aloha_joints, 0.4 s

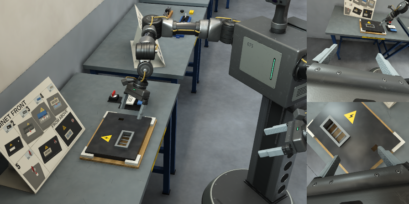R joints 93 41 -97 100 -65 -18 -47, 630 -264 103, 44 10 -89, 21 -98 0, 107. L joints 50 79 -18 112 -64 26 -102, 500 386 319, 50 -70 -51, -82 -57 -2, 110. Torso joints 733. Base. Camera 1262 941 1050, -44 -71 -55, -85 53 -1
[0.873, 1.379, -0.321, 1.955, -1.120, 0.452, -1.775, 1.00, 1.626, 0.716, -1.693, 1.738, -1.142, -0.308, -0.815, 0.97, 0.733, 0.000, 0.000, 0.000]

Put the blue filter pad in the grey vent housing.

[0.869, 1.380, -0.321, 1.955, -1.117, 0.452, -1.776, 1.00, 1.697, 0.800, -1.786, 1.935, -1.267, -0.393, -0.367, 0.97, 0.734, 0.000, 0.000, 0.000]
